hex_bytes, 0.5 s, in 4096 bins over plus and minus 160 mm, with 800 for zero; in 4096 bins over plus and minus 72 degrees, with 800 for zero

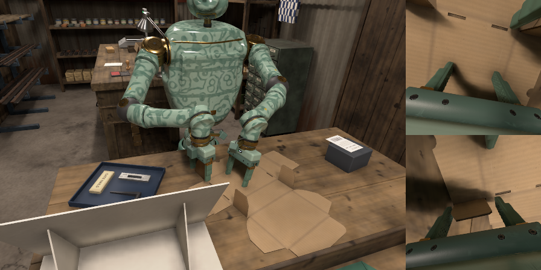R 1 553 735, 0 100 1, 59 0 -80, 80. L 132 566 721, -20 97 -15, -59 0 81, 76. Base. Camera 583, 1 48 88, 100 -2 0

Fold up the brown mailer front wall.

7FE9F85DC80080080044C8008008008008008004F3800800800
